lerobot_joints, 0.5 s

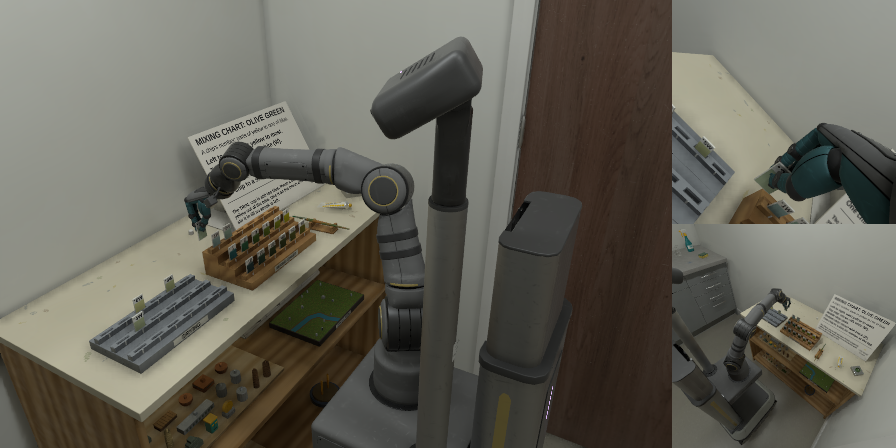R joints 59 18 73 86 -30 47 20, 565 21 965, 12 0 -99, 99 0 12, 0, tips 12 34 104, 18 42 105, 1 43 104. Torso joints 348. Base. Camera -280 794 1535, 47 -75 -46, -86 -51 -3
{"j1.pos": 58.9, "j2.pos": 17.9, "j3.pos": 73.4, "j4.pos": 86.3, "j5.pos": -30.4, "j6.pos": 46.5, "j7.pos": 19.7, "grip.pos": 0, "thumb_x.pos": 11.9, "thumb_y.pos": 33.9, "thumb_z.pos": 103.8, "index_x.pos": 17.8, "index_y.pos": 42.1, "index_z.pos": 105.4, "middle_x.pos": 1.3, "middle_y.pos": 43.0, "middle_z.pos": 104.4, "t1.pos": 347.8, "forward.pos": 0.0, "left.pos": 0.0, "turn_left.pos": 0.0}

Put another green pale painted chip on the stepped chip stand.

{"j1.pos": 64.2, "j2.pos": 31.0, "j3.pos": 72.2, "j4.pos": 71.9, "j5.pos": -31.0, "j6.pos": 52.4, "j7.pos": 1.7, "grip.pos": 0, "thumb_x.pos": 16.2, "thumb_y.pos": 65.0, "thumb_z.pos": 85.8, "index_x.pos": 15.0, "index_y.pos": 18.2, "index_z.pos": 91.5, "middle_x.pos": 4.3, "middle_y.pos": 32.0, "middle_z.pos": 97.4, "t1.pos": 347.6, "forward.pos": 0.0, "left.pos": 0.0, "turn_left.pos": 0.0}
